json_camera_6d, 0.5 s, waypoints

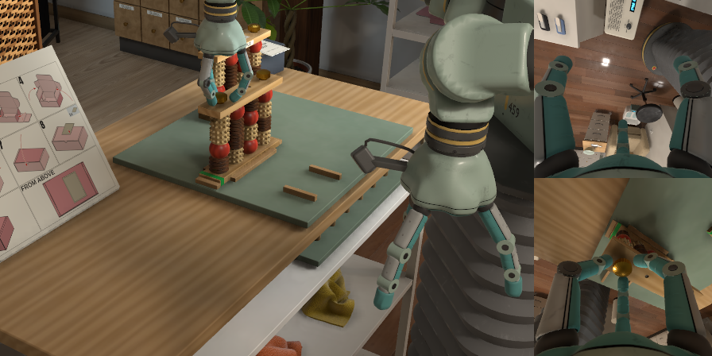R -89 -159 1612, -3 88 48, 49 -40 77, 35, tips 0 -26 146, 22 13 146, -22 13 147. L 181 97 916, -3 88 48, -19 -47 86, 142, tips 0 82 147, 71 -41 147, -71 -41 147. Base. Camera 826, 3 -88 -48
{"right": {"position": [-0.089, -0.159, 1.612], "rotation": [-0.872, -0.258, 0.416, 0.489, -0.402, 0.774], "gripper": 0.035, "thumb": [0.000, -0.026, 0.146], "index": [0.022, 0.013, 0.146], "middle": [-0.022, 0.013, 0.147]}, "left": {"position": [0.181, 0.097, 0.916], "rotation": [-0.981, 0.064, -0.184, -0.193, -0.474, 0.859], "gripper": 0.142, "thumb": [0.000, 0.082, 0.147], "index": [0.071, -0.041, 0.147], "middle": [-0.071, -0.041, 0.147]}, "base": [0.000, 0.000, 0.000]}

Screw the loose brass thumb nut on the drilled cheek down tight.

{"right": {"position": [-0.089, -0.159, 1.612], "rotation": [-0.702, 0.316, -0.638, -0.711, -0.352, 0.609], "gripper": 0.035, "thumb": [0.000, -0.025, 0.146], "index": [0.023, 0.013, 0.146], "middle": [-0.021, 0.013, 0.147]}, "left": {"position": [0.181, 0.097, 0.917], "rotation": [-0.981, 0.063, -0.185, -0.193, -0.474, 0.859], "gripper": 0.142, "thumb": [0.000, 0.082, 0.147], "index": [0.071, -0.041, 0.147], "middle": [-0.071, -0.041, 0.147]}, "base": [0.000, 0.000, 0.000]}
